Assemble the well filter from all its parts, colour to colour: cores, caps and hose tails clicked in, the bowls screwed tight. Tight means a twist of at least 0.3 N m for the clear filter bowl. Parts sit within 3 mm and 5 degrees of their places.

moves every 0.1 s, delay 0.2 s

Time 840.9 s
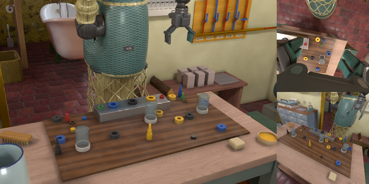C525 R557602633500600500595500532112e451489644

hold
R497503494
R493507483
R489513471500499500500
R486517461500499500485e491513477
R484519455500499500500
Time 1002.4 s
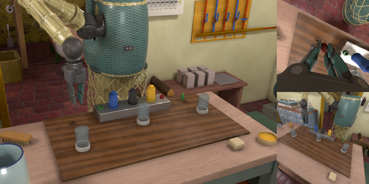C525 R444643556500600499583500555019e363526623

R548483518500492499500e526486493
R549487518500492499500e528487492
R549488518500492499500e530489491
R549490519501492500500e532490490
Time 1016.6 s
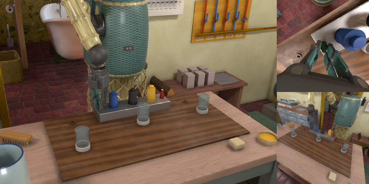C525 R463657564500600499594500465020e406508618

hold
hold
R500505500
R500502500
R500501500
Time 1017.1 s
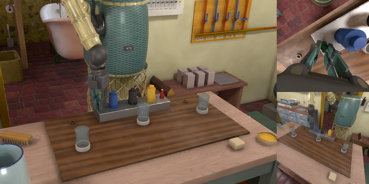C525 R463657564500600500594500465020e406508618

R500499500
hold
hold
R501499500500500500513
hold
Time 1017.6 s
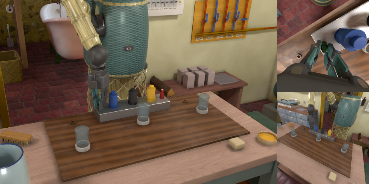C525 R463657564500600499594499465020e406508618

hold
hold
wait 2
R500490501e492497506
R500478501e489492512
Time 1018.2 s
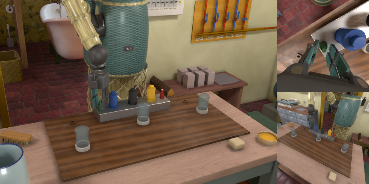C525 R463656564500600499594499465033e406508618

R503467500e490488517
R508463499500500500509e492488517
R519469497500499500500e501491510
R529478495500495500519e511496501
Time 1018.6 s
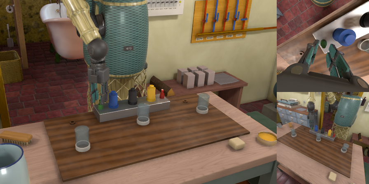C525 R464646564501600499594499465033e402503625

R534489493500479500500e507507489
R535497494500464500513e499517480
R533501494500458500500e498522476
R533504494499456500503e499524475
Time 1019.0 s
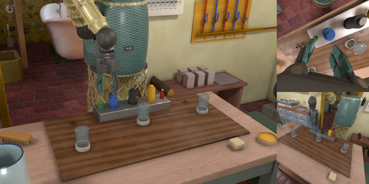C525 R479637562500600499600500495065e404505621

R535505494499456500500e502525475
R535506495500456500500e505525475
R534507495500456500500e507525475
R533508494500456500500e508525476
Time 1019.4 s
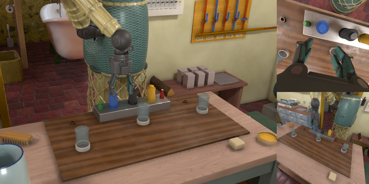C525 R492639560500600499586500552068e406516610

R532509495500456500500e510525478
R531510495499458499500e511524480
R526510496499464499500e510521483
R518510498500473500500e508517487
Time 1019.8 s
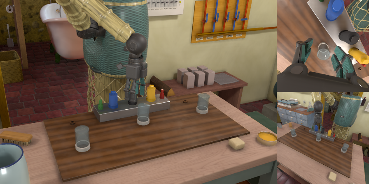C525 R508643558500600499526501596068e411527600

R509506499500485500500
hold
hold
hold
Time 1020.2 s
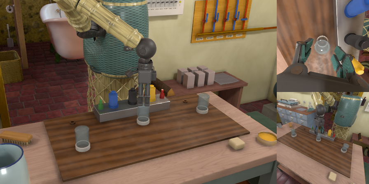C525 R513646558500600499500501600068e414532597

R500508500
R500516500
R499520500
R500520500
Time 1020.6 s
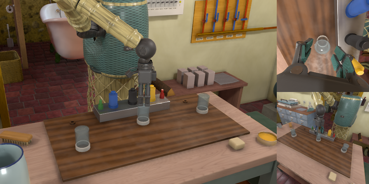C525 R513648558500600499501501600068e415533596

R500517500e502509494
R500512500
R500506501
hold
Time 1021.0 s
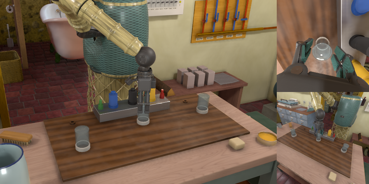C525 R513657557500600499501501600068e416536594

hold
R500499500500500500477
hold
hold
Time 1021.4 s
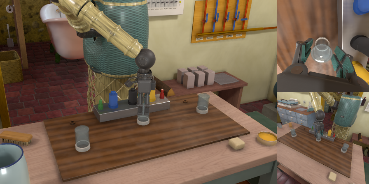C525 R513657558500600499501501600068e416537594

hold
hold
hold
R501489501500486500490
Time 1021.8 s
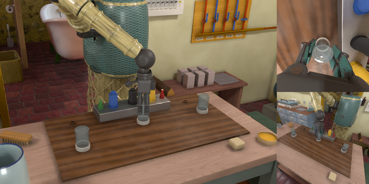C525 R513657558500600499501501600052e416536594

R501476502500471500500
R501466505499461500500e481501503
R502463509500455500500e480502503
R504464514500453501500e482501503
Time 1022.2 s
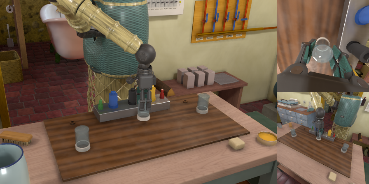C525 R513646559501600499455502589052e411536594

R506466518500453501500e485501503
R506469523500453500500e488500503
R507473527500452500500e489500503
R508476531500452501500e492502501
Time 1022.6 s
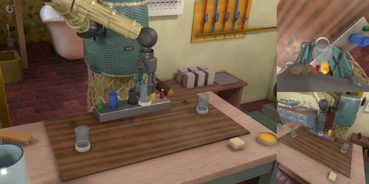C525 R515631568501600498407501536052e404536596

R509480533501453501500e495503500
R509483534501452501500e496503499
R509486535500453500500e498505498
R509490535500455500500e500506497
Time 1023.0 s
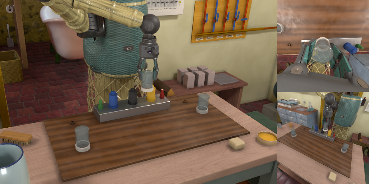C525 R518623583500600499407500464052e401537596

R508495532501459501500e502507495
R506505522501469501500
R504513511501480500500
R501510504500490500500
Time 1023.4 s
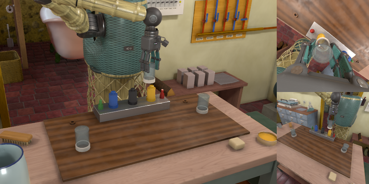C525 R520622594500600499436499423052e402540594

R500502501500497499500
hold
hold
R505505495
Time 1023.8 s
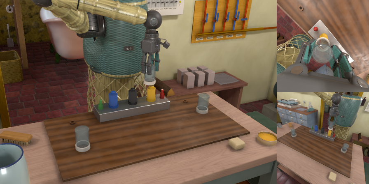C525 R520624596501600499444500417052e402542593

R508511491
R506516494500500501500
R502520499e505509494
R500521501e502511494
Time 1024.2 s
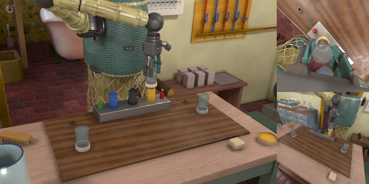C525 R523629593500600500444500417052e405543592

R500521500
R500522500
R500521501
R500517501
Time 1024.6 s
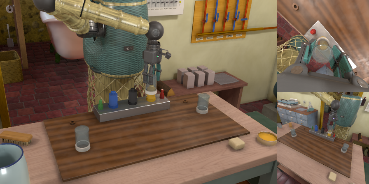C525 R523640593500600499444499417052e407547589

R500512500
R500507500
hold
hold
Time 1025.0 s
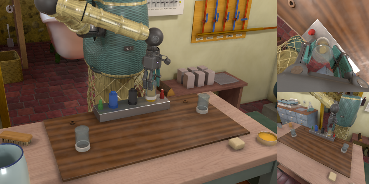C525 R523643593501600499444499417052e408549589

R501501500e499504498
R501499500
R500498500
hold
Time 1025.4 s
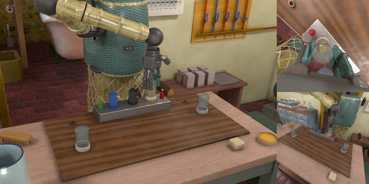C525 R523643593500600499444499417052e408550588

hold
hold
R501501500
R501502500
hold
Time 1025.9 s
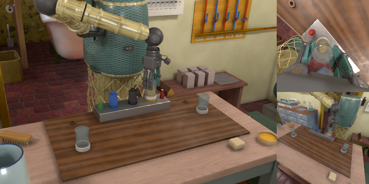C525 R523643593500600499444499417052e408550588

R501502500
R501503500
R501504500
hold
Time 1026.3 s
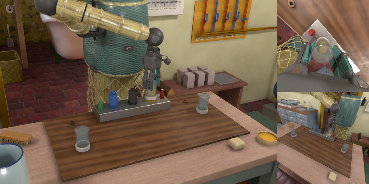C525 R523643593500600499443499418052e408549588

hold
R501501500
R501499500
hold
R500498501
hold
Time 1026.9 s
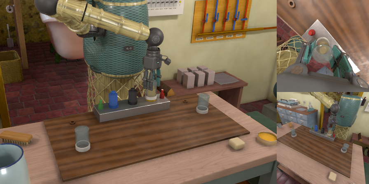C525 R523643593500600499444499417052e408549588

R500499500
hold
R500501500
R500502500
R501502500
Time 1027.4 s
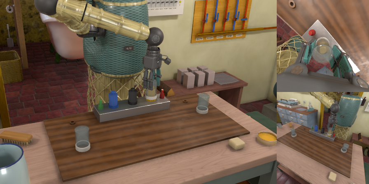C525 R523643593500600499444499417052e408549588

R501502499
R501503499
R500504499
hold
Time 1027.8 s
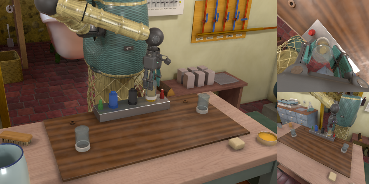C525 R523644593500600499444499417052e408550588

hold
R500501500500513500500
R500501500500527499500e502494503
R501501501500538499500
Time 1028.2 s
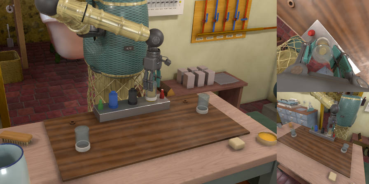C525 R523644593500600499437499422052e409549588

R501501501500546499500e505487505
R501501501500550499500
R501501501500551499500e506485507
R501501501500551499500
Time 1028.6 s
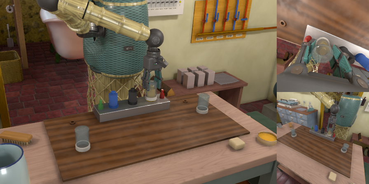C525 R523644593500600499405499468052e411543591

R502501501499551499500e507483508
R502501501499551499500
R502501501499550498500e509481510
R502501501499550499500
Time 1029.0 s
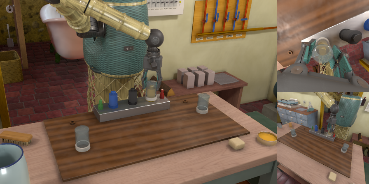C525 R523644593499600499410500544052e415535595

R503501500499551499500e512479512
R503501500499551499500
R503501500499551499500e516476515
R503501500499551499500
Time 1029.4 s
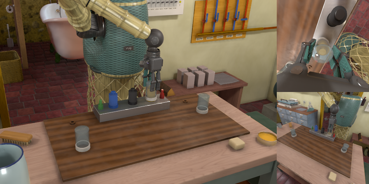C525 R523645593499600500477500597052e420526600

R503501499499550499500e520475518
R503501499499550499500e522476519
R503501499499551499500e524475521
R503501499499551500500e527475522
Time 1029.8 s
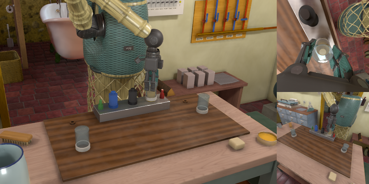C525 R523645593500600500543500590052e427516608

R503500499499551500500
R503500498499550500500e532477526
R503500498499550500500
R502500498499551500500e534480527
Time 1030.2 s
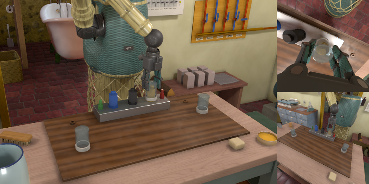C525 R523645593500600500594500533052e438505618

R502500498499549500500
R502500498499537500500
R502500498499524500511
R502500498499513500500
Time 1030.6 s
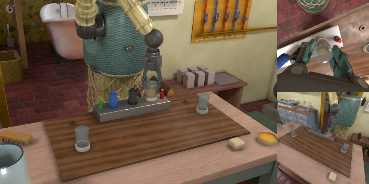C525 R523645593501600500592500461052e450498629

R501500499
hold
R500500501499497500500
R500500501500487500500e491504492
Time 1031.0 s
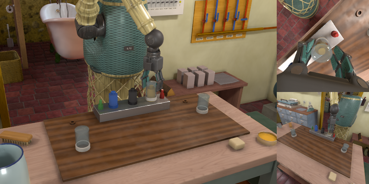C525 R523645593501600499584499446064e453497632

R500500500500475501500e481509484
R499500499500462501500
R500501500500453500500
R501500500500451500500e469519474
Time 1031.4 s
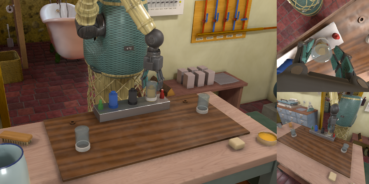C525 R523645593500600499598500481063e447500626

R500500501500450500500
R500501500500449500500e470523474
R500501500500450500500e472524475
R500500500499450501500e475524478
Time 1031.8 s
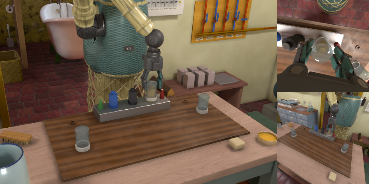C525 R523645593501600499589500547063e434510614

R500500500499450501500
R500500501500450500500e479525481
R500500501500450500500
R500501500500450500500e483525484
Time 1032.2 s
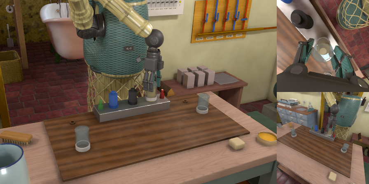C525 R523645593500600499531501595063e424520604

R501500500500449501500
R500500500500449501500e486523486
R500500501500450500500
R500501501500450500500e488522488
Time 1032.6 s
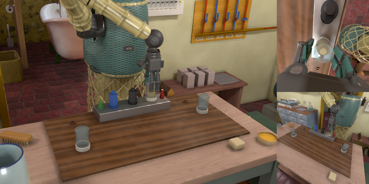C525 R523645593500600499454501589063e417530597

R500501500500450500500
R501501500500450500500e491519491
R501500500500449500500e492520491
R500500501500449501500e492520491
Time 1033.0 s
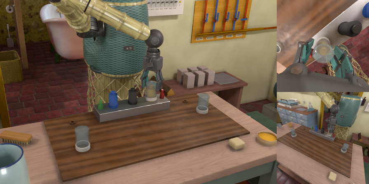C525 R523645593501600499403501522063e412539592

R500500500499450501500
R500500500500450500500e494516494
R500500501500452500500
R500500500500462500500e496512495
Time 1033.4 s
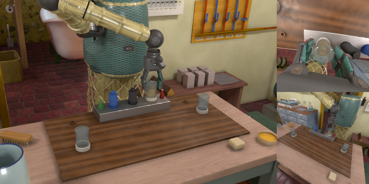C525 R523645593500600499415500447063e410547589

R500500500500475500500
R501500500500488500500
hold
hold
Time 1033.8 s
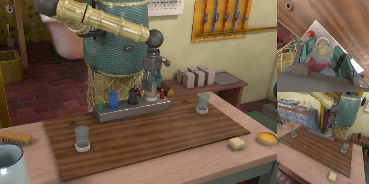C525 R523645593501600499443500418063e408551588

R500500500500500500481
hold
hold
hold
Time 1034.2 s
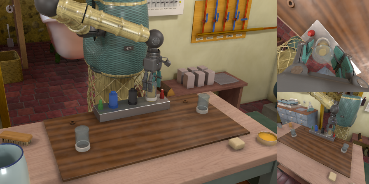C525 R523645593500600499444500417056e408551588

hold
hold
R500500501500513500490
R500500501500527500500e502493503
